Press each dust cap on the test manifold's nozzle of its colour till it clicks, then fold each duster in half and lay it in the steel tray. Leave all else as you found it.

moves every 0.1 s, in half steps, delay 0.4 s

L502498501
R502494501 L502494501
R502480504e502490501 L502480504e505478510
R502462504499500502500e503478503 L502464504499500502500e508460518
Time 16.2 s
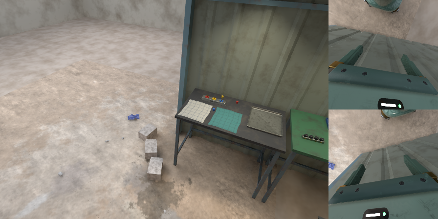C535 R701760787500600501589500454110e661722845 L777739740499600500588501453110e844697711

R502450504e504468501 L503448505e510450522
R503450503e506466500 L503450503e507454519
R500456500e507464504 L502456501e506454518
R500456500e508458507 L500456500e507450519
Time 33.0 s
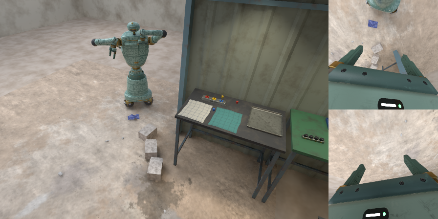C535 R333734858477596482562500422110e274695882 L432713877499600500597501524110e494668912

B505434528
B504433528
B504432528
B504432528
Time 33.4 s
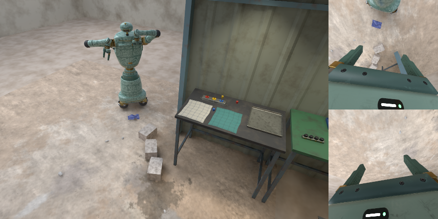C535 R316734845479596480568500427110e256695865 L414713872499600500595501532110e473668911

B505432529
B505431529
B505431529
B505430529
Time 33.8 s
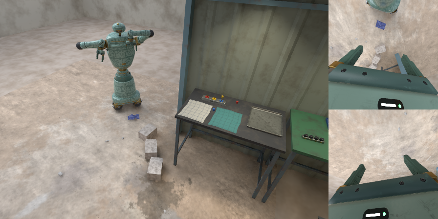C535 R300734830480596478574500433110e238695845 L396713866499600500592501539110e451668909

B505430530
B505430530
B505431529
B505431529
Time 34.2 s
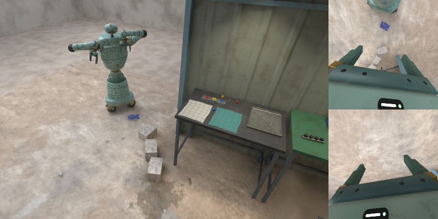C535 R285734814482596477579500439110e222695823 L378713857499600500588501547110e429668905

B505431529
B505431529
B504432529
B504433528
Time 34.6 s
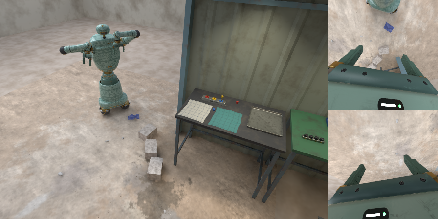C535 R272734796484596475584500446110e208695800 L360713847499600499584501554110e407668899

B505434528
B505435527
B504436527
B504436527
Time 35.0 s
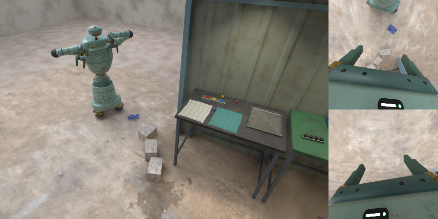C535 R260734777487596474588500453110e196695776 L343713836500600500579501561110e386668892

B504438526
B504439526
B504441525
B504441525
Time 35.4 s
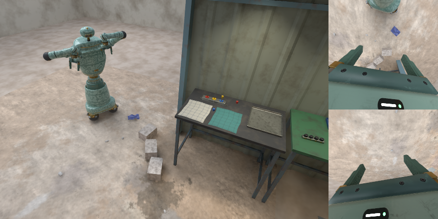C535 R250734759489596473592500460110e186695753 L329713823500600499574501567110e367668883

B504443524
B504445523
B503447522
B503449521
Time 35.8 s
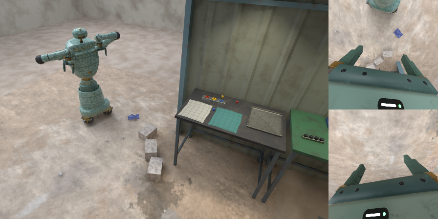C535 R242734741491596472595500467110e179695731 L316713811500600499569501572110e350668873

B503451521
B503452520
B503454519
B503457518
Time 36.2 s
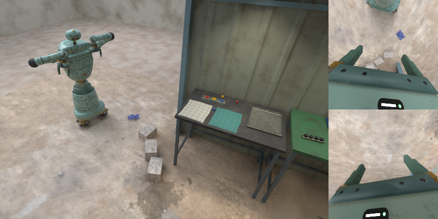C535 R236734725492596472596500474110e174695710 L305713799500600499564501577110e335668864

B502459517
B502461517
B502463516
B502466514
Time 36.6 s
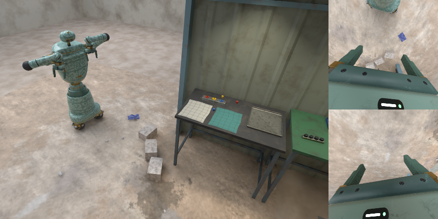C535 R232734710494596472598500479110e171695693 L296713789500600499559501580110e323668855

B502468513
B502471512
B501473512
B501476510
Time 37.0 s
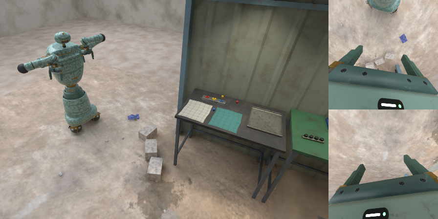C535 R229734698495596471599500484110e169695678 L290713780500600499556501583110e313668847

B501478509
B501481508
B501484507
B501487506
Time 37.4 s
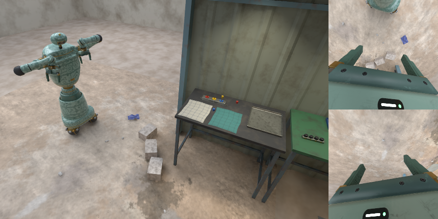C535 R227734689496596471599500487110e168695668 L285713773500600499553501585110e307668841

B501489504
B500491503
B500494502
hold
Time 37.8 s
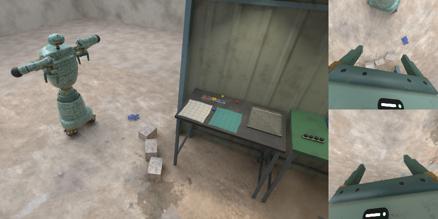C535 R226734683497596471599500490110e168695661 L283713768500600499551501586110e303668838

hold
hold
hold
hold
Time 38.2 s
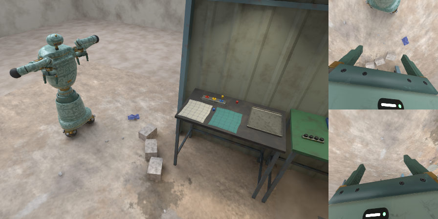C535 R226734681497596471600500490110e168695659 L281713766500600499550501587110e301668836

hold
B500499501
B500496502
B499493503
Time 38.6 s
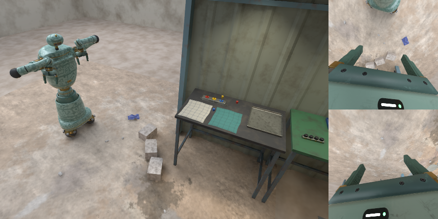C535 R226734681497596471600500490110e168695659 L281713766500600499550501587110e301668836

B499491504
B498489506
B498487508
B498484509
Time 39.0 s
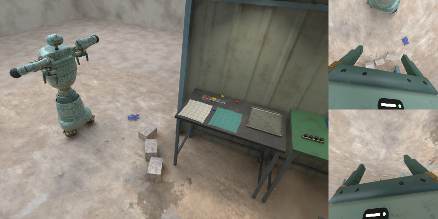C535 R226734680497596471600500491110e168695657 L281713766500600499550501587110e300668836

B498482509
B498480510
B497477512
B497474514
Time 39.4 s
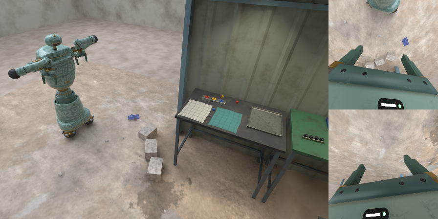C535 R225734677498596471600500493110e167695653 L278713764500600499548501588110e296668834

B497472515
B497471515
B496469516
B496466518
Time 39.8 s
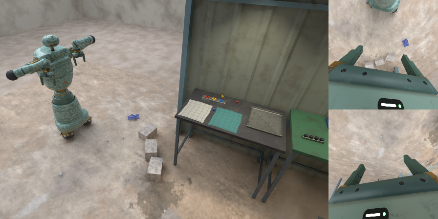C535 R224734670499596471600500496110e167695645 L274713759500600499545501589110e290668830

B496464519
B496462520
B496460521
B496458522
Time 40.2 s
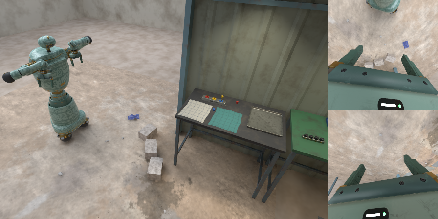C535 R222734662500596471600500501110e166695634 L268713753500600499541501591110e281668824

B495456523
B495455524
B495453525
B495452525
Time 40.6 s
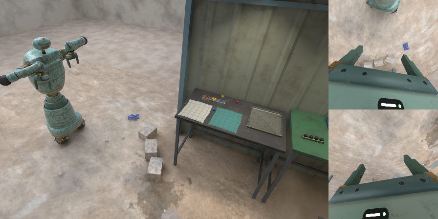C535 R221734651502596471600500507110e167695619 L261713744500600499535501594110e269668817

B495450526
B495448527
B494447528
B494446529
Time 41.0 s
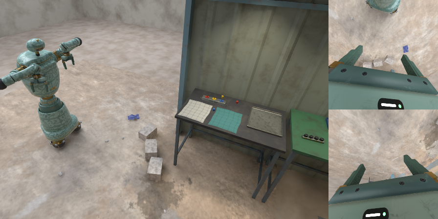C535 R220734638504596471599500514110e169695603 L254713734500600499528501596110e257668807

B494444530
B495443530
B494442530
B494441531
